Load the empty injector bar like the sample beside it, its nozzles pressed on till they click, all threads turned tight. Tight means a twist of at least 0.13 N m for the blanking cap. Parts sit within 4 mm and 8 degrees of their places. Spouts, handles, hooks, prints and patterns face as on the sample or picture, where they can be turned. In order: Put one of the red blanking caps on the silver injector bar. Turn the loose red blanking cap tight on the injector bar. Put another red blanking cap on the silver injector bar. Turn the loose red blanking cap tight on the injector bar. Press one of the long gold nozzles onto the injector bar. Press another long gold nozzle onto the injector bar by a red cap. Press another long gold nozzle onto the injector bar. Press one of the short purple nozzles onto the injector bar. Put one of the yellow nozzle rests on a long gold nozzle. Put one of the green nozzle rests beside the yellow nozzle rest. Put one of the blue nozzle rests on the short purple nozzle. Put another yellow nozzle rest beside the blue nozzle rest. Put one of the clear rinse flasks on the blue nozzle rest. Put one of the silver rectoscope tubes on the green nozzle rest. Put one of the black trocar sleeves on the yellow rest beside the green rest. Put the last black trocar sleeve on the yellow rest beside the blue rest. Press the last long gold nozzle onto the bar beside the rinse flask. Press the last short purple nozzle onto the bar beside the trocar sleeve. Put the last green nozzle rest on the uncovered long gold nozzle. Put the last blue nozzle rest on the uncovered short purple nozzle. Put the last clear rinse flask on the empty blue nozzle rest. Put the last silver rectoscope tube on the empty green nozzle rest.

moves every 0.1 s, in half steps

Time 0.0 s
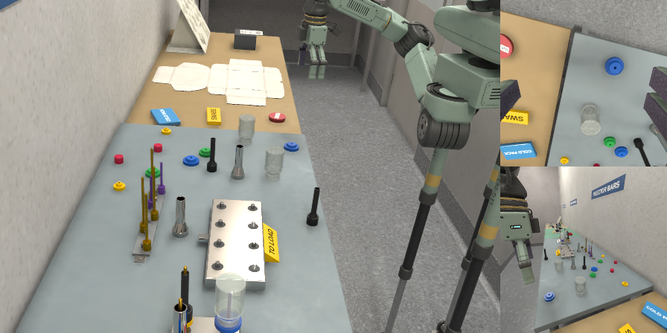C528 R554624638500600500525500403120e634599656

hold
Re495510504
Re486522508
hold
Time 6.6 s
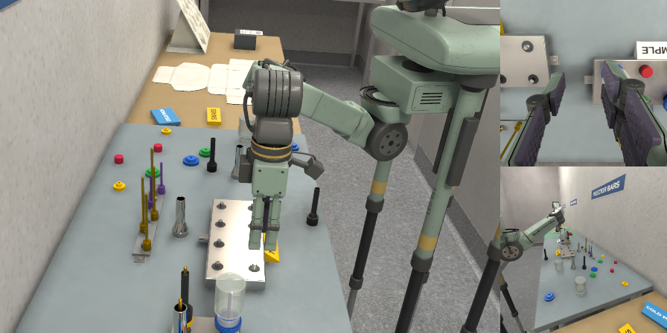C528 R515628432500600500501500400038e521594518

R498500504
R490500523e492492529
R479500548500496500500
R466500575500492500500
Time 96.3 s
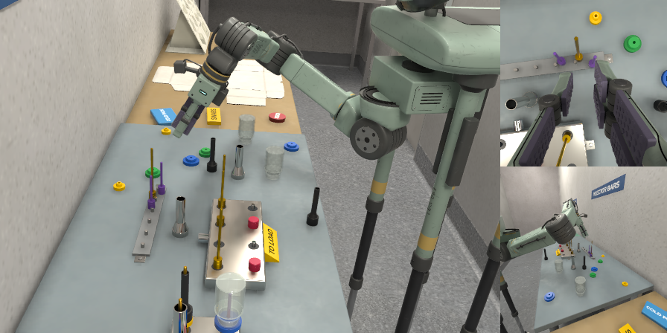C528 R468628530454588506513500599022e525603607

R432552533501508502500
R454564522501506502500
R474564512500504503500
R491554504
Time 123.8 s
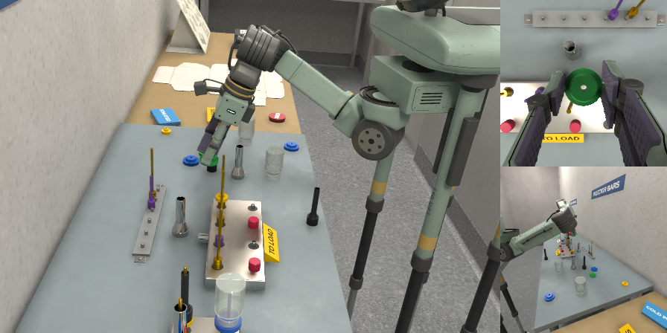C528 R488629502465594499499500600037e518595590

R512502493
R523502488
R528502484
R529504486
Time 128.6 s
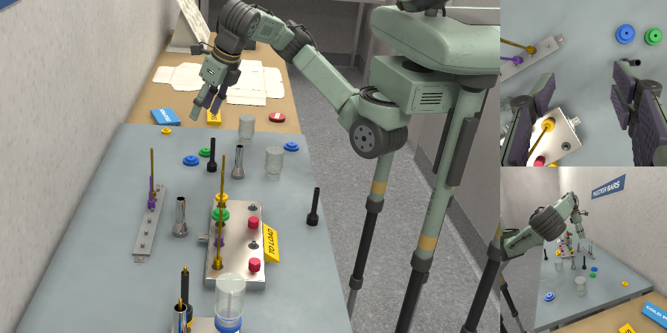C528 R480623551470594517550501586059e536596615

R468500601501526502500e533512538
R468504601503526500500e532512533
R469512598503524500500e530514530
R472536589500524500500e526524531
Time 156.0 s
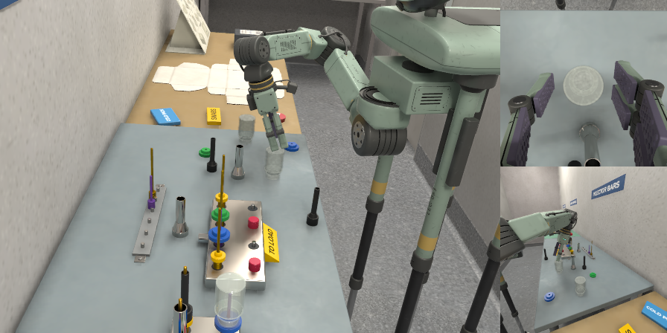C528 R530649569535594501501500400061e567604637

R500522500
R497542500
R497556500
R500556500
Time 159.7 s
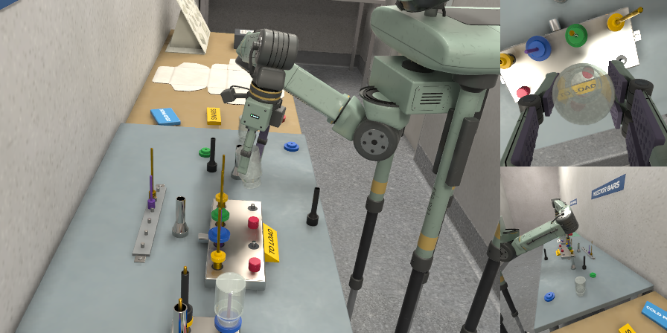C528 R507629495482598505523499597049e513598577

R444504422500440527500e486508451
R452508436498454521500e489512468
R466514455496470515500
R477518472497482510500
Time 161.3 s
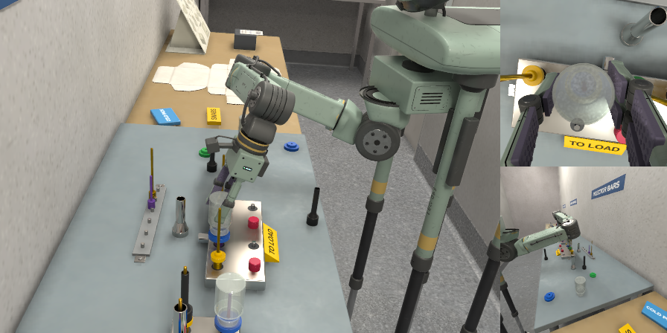C528 R496649479465594494484500599049e507609571

R500506500
hold
hold
R500500500499500498510
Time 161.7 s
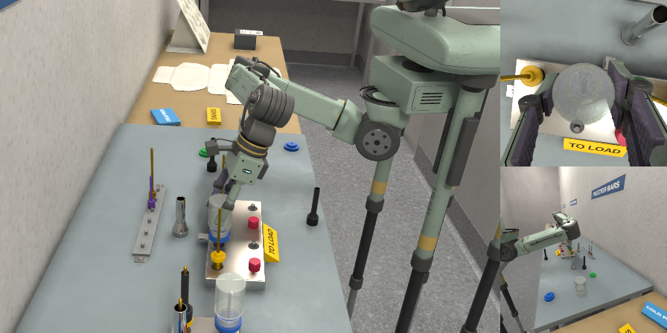C528 R496650479465594494484500599049e507609571

hold
hold
hold
hold
hold
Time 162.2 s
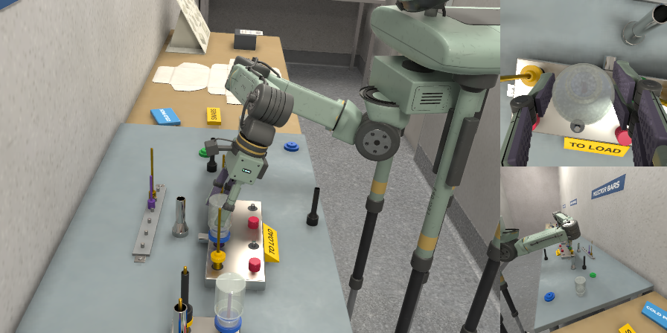C528 R496650479466594494484501599059e507610571

R500478500
R498454501501496502500
R487434510500486503500
R473428520500474503476
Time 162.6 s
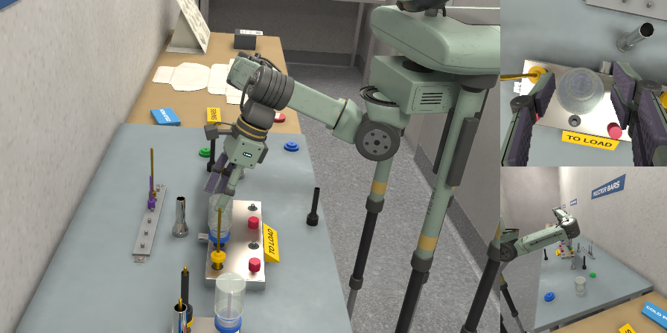C528 R494639480465593491477500597059e508607572

R450444537498460504500e512504556
R432470549498452507500e511526574
R424498555496448508500e509552578
R428520551496450508500e508564571
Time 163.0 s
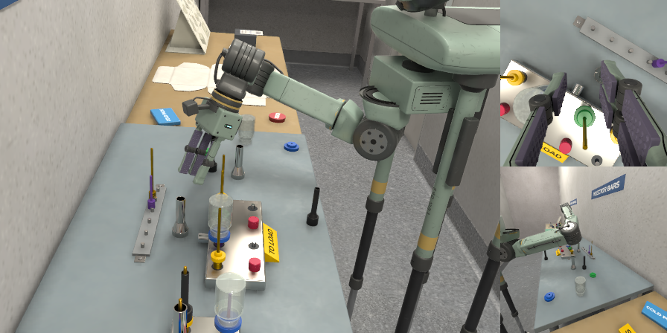C528 R480634491467591477445501583035e510612585

R447540540496458505500
R466550525498470504500
R486548511500480503500
R495536504500490503500
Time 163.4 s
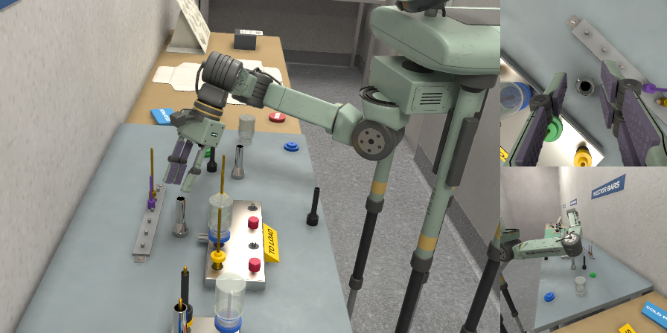C528 R474644495470590469429500571035e511625594

R498520501500496500500
R500508500500498500500
hold
hold
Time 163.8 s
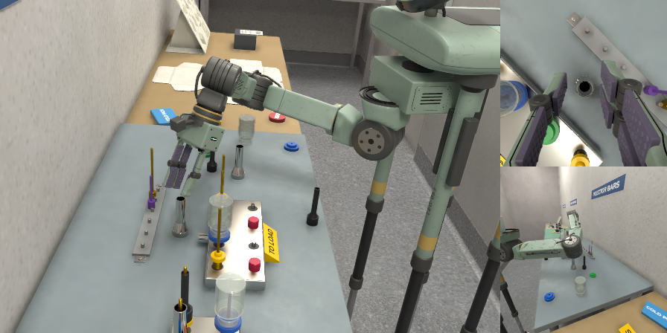C528 R474646495470590469428500569035e511627595

R498524501
R498552501e503526510
R498566501500502500500e504532512
R500568500e505534514
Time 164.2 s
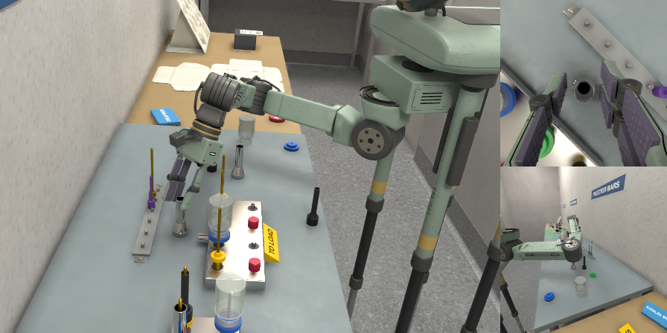C528 R473654496470590469429500570035e512631597

R500556500
R500540500
R500518500
R500506500
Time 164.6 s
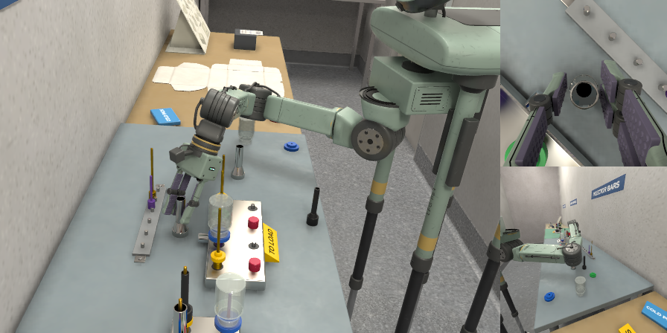C528 R473663496470590469429500570035e512636598

hold
hold
R500500500500500500481
hold
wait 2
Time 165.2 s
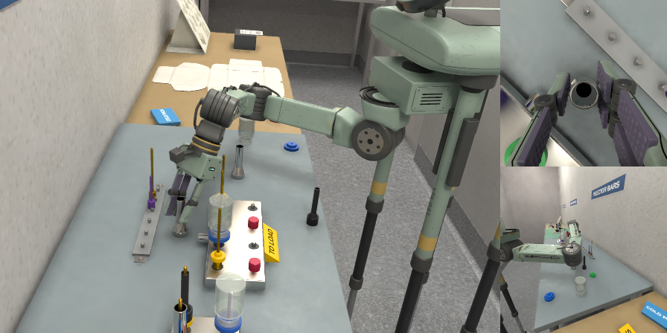C528 R473664496470590469429500570024e512636598

hold
hold
hold
R500500500500500500496
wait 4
R500474500500502500500
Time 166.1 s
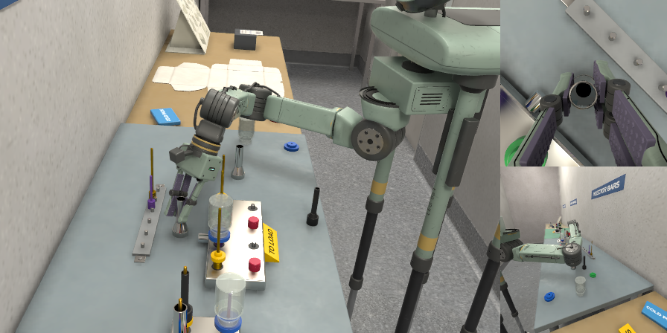C528 R473664496470590469429500570020e512636598

R500446500500508500500
R501418502500516500500
R501404502500522500500e496432481
R504394502500530500500e497418472
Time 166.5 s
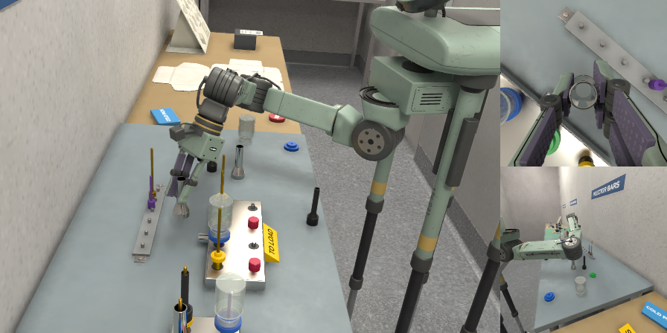C528 R474648496467590472436500577020e511627595

R508388501500536500500e500412467
R514390502500540500500e504412462
R522394503500540500500e510414463
R545408504501538502500e514422469
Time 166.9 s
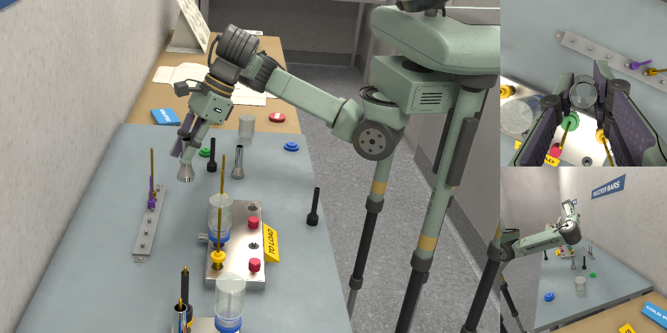C528 R477625496460590483461501592020e512608588

R566432505501534502500e516436478
R575466506500528500500e516454491
R570496507500520497500e512474499
R552518506502514499500
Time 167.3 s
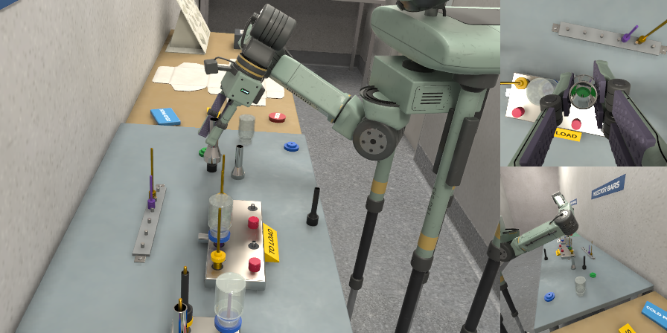C528 R490616497457590491479500598020e515598585

R532526503502508499500
R514520502
hold
hold
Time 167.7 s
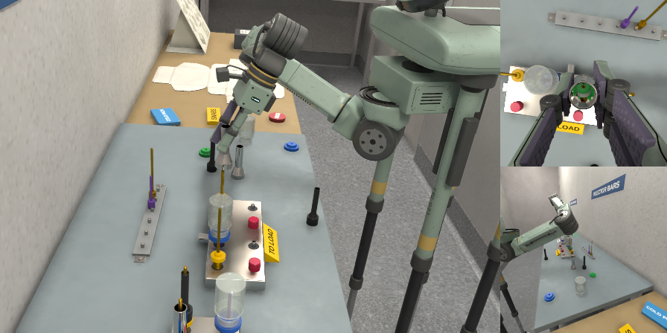C528 R495619498457590493484500599020e515598586

hold
R502520499
R499542498498500501500
R499562498
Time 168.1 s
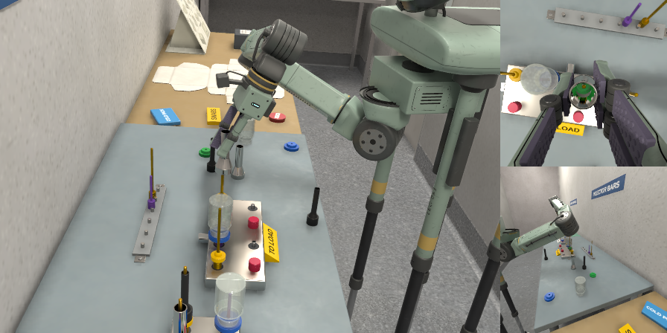C528 R496624498457590493484500599020e514600586

R500572500e492532516
R500576500e494532515
R500574500e492534513
R500566500e493532510
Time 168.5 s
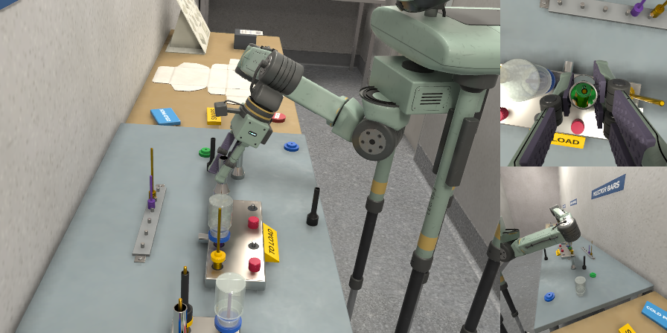C528 R495640498457590493484500599020e513608589

R500556500e494526509
R502540499
R503528500
R501514502
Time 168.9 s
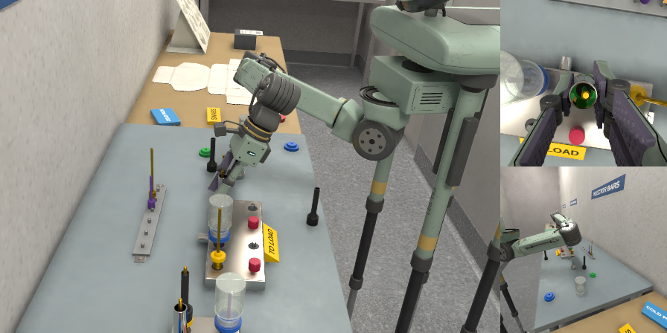C528 R496649498457590493484500599020e512612590

R500504500
hold
hold
hold
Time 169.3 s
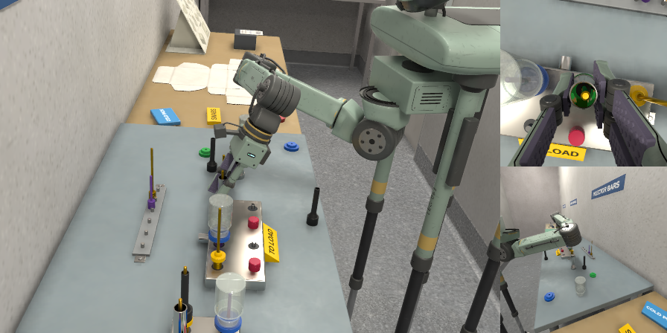C528 R496650498457590493484500599020e512612590

R500502500499500498512
hold
R500500500500500500500
hold
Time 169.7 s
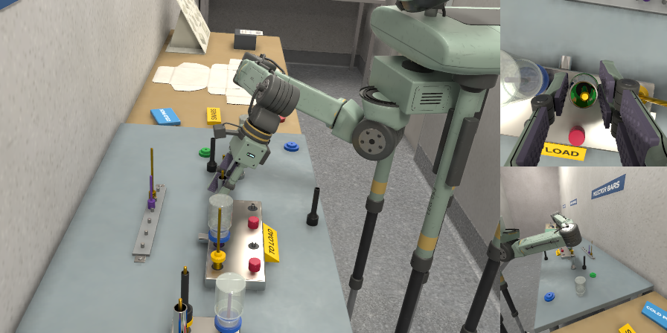C528 R496650498457590493484501599032e512613590

hold
hold
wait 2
R498476501
R498450501
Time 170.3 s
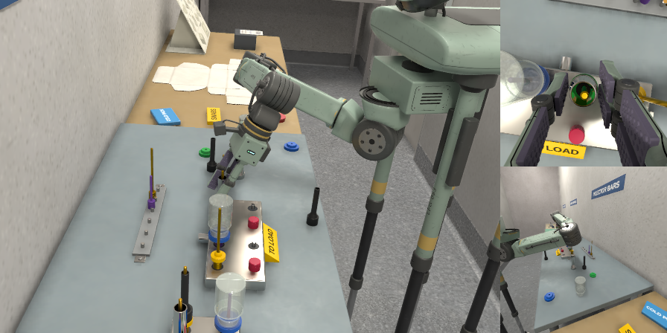C528 R495646498457590492484501599032e512612590

R500422503498504501500
R498410511500508500500e515450494
R496408535500512500500
R493418560501514502500e532460536
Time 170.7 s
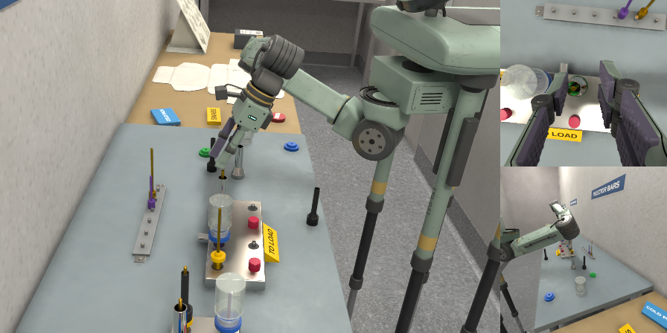C528 R495628503457590495490501600032e515603590

R488446587500516503500e552462566
R487472602501520502495e560476583
R487490610501520502500e555502584
R486498611501520502500e562502583
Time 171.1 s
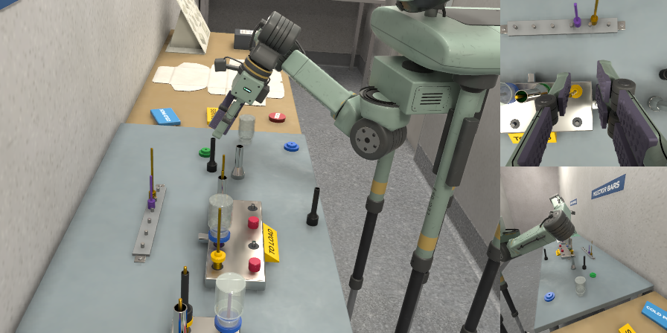C528 R492622524455589501504501600027e526599606

R486500611501520502500e573494580
R487500610501520502500e568504571
R486500611501522502500e566514565
R486502608500520500500e579500558
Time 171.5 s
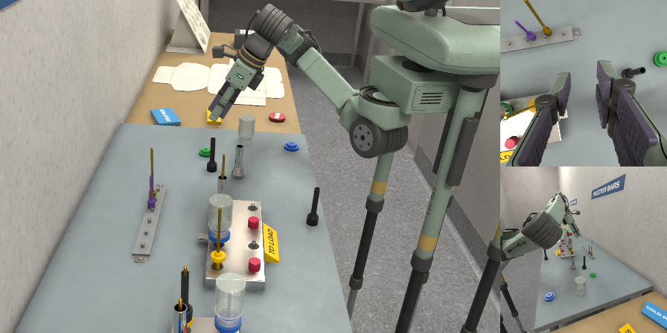C528 R489623548455589508519501598027e541601622

R486506611501520502500e582502556
R488516607501518502500e566520548
R489544588501516502500e551536542
R490568570503516500500e558516534
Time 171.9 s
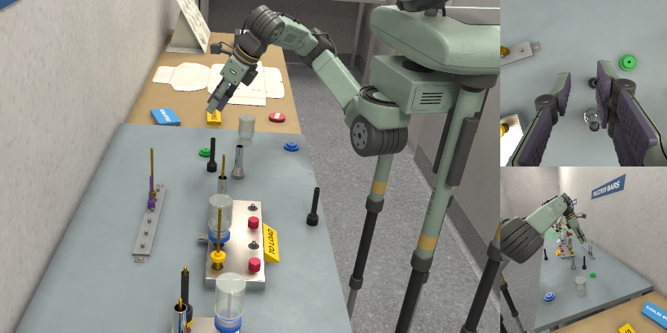C528 R487629569455588514531501595027e556605633

R495576544503512500500e544508522
R500570520500510500500e521514514
R499558506
R500542500500502500500
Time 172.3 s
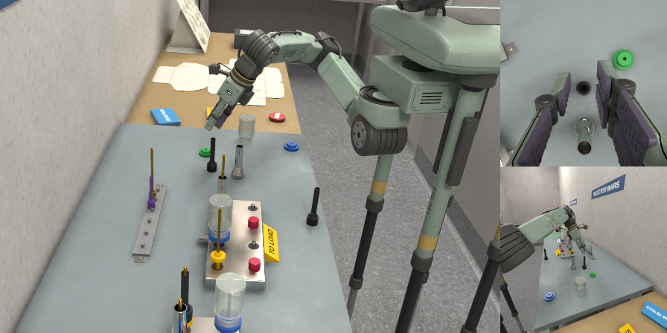C528 R486643573456588517537501593027e562608637

R502522499
hold
R500500500500502500500
hold
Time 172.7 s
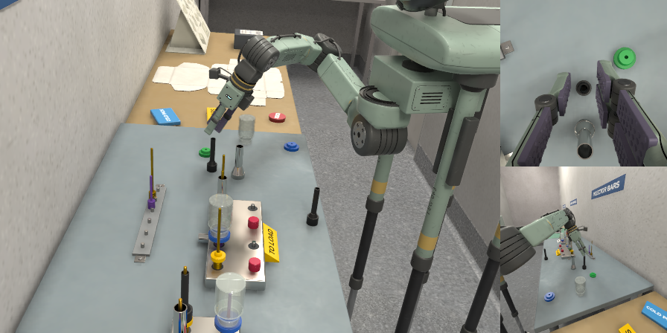C528 R487645573456588517538500593027e562609637

hold
R497516500
R497536500
R497552500
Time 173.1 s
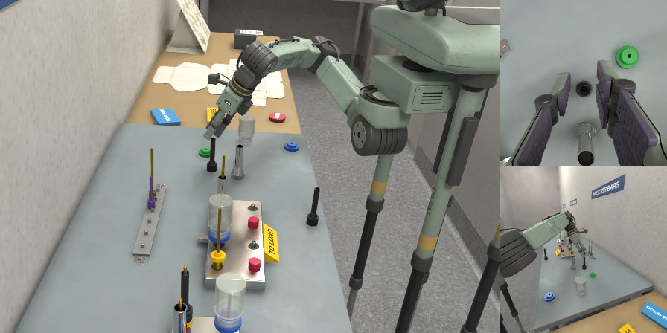C528 R486650573456588517538500593027e561611637

R500558500e502520506
R500556500500498500500
R501548502
R500534500
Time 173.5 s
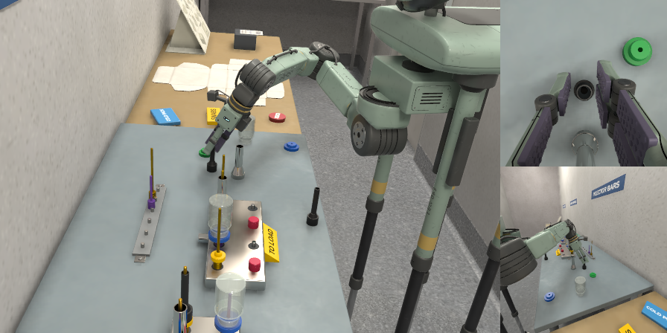C528 R486661573456588517537500593027e561616638

R500524500
R500512500
hold
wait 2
R500500500500500500482
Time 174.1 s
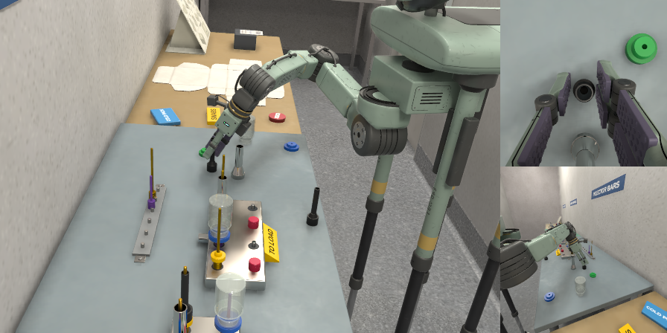C528 R486663573456588517537500593027e561617639

hold
hold
hold
hold
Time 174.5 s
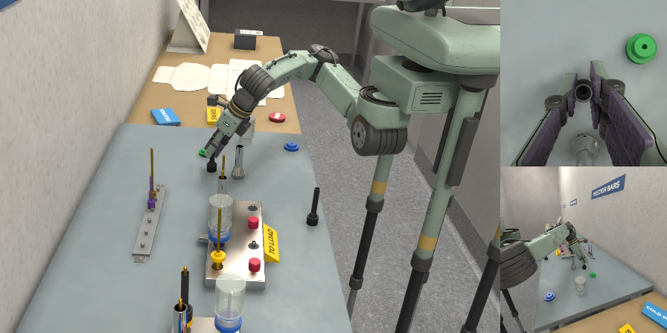C528 R486663573456588517537500593012e561617639

hold
hold
R500500500500500500497
R500500500500500500497
R500500500500500500505
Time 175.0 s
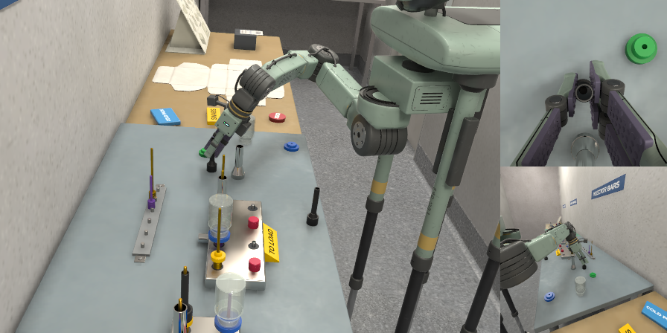C528 R486663573456588517537500593012e561617639

hold
hold
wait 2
R500476500
R500452500500498500500
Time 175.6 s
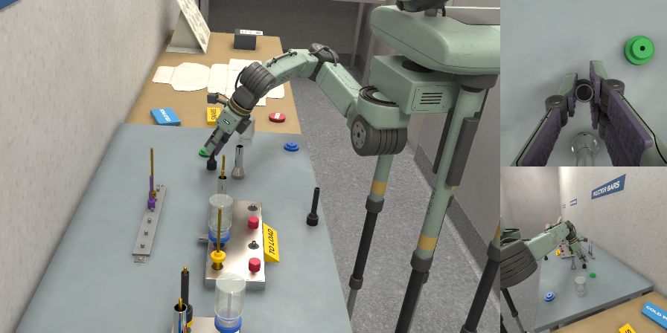C528 R486660573456588517537500593012e561617639

R500426500502494499500
R500414497502492499500e506458491
R501402492500490500500e504456489
R502400486500488500500e498462487
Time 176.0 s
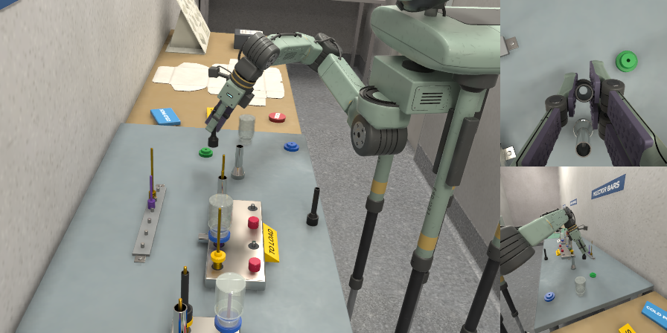C528 R486641572455588514530500595012e562609637

R504402475500486500500e488460481
R506406461500486500500e481456474
R508416444500486500500e470454467
R512430429500484500500e467454462
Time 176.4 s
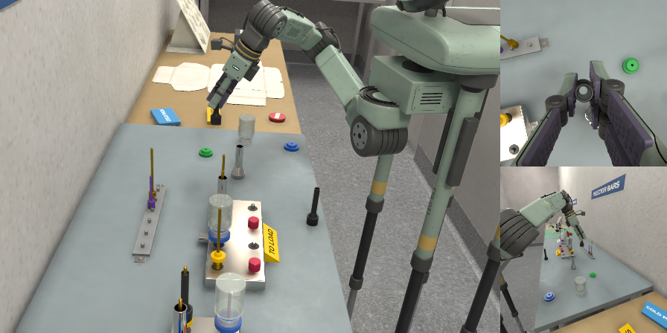C528 R488623564454588510521500598012e558600632

R514448415500484500500e463454458
R515466404500484500500e457458452
R514484399500484500500e456464451
R515496396498484501500e438484447
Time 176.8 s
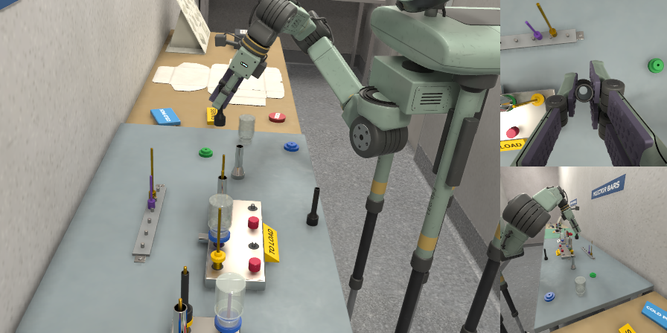C528 R491615544454588505510499600012e549590621

R516502401498486501500e429498446
R517504402498488501500
R513508418500492500500e451490444
R513510430499494498500e446508448
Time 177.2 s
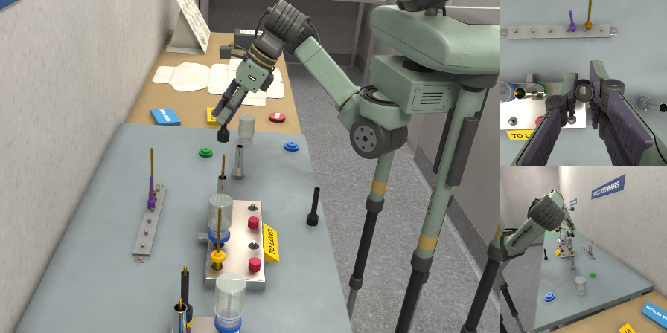C528 R494616522453588501501499600012e536588609

R508516451499494498500e458516464
R503518470e478510481
R502512486
hold
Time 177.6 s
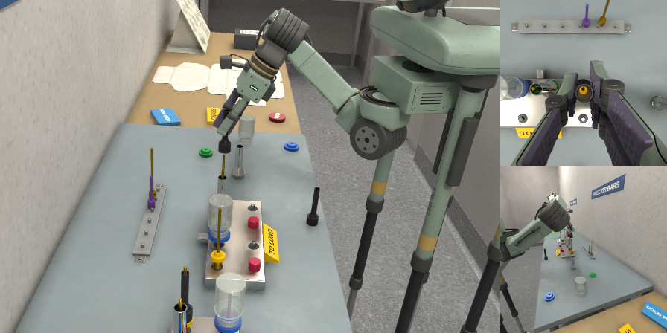C528 R495619516453588500499500600012e530590603

hold
hold
R501520502
R501542502
R498562501
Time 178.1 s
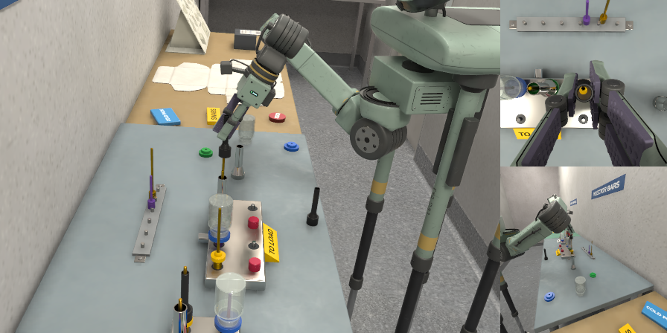C528 R495624517453588499499500600012e529592604

R498570501501500502500e492524513
R500576500e494522512
R502574499e493524510
R502566499e492524509
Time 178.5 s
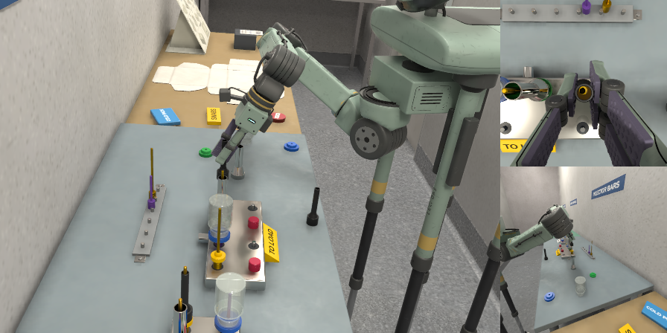C528 R495637517453588500499499600012e527597606

R500556500
R500540500498500501500
R502528499
R501514502500500500500
